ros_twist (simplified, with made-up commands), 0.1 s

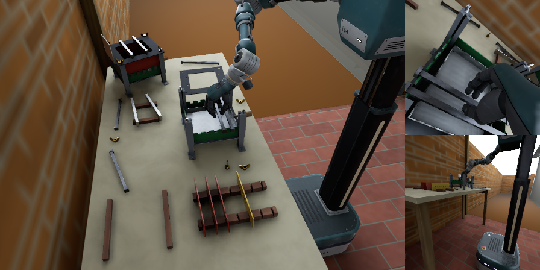R 503 -85 904, -1 0 -100, 100 -6 -1, 16, tips 15 31 125, 23 62 126, 6 62 125, -10 41 66, -22 39 59. Base. Camera 693 757 1594, -11 -72 -68, -98 19 -4

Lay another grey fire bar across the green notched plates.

twist: {linear: {x: 0.001, y: -0.001, z: 0.070}, angular: {x: 0.00, y: 0.00, z: 0.00}}
gripper: {position: 0.016}
thumb: {thumb_x: 0.000, thumb_y: 0.000, thumb_z: 0.000}
index: {index_x: 0.000, index_y: 0.000, index_z: 0.000}
middle: {middle_x: 0.000, middle_y: 0.000, middle_z: 0.000}
ring: {ring_x: 0.000, ring_y: 0.000, ring_z: 0.000}
little: {little_x: 0.000, little_y: 0.000, little_z: 0.000}
cmd_vel: {linear: {x: 0.000, y: 0.000}, angular: {z: 0.00}}
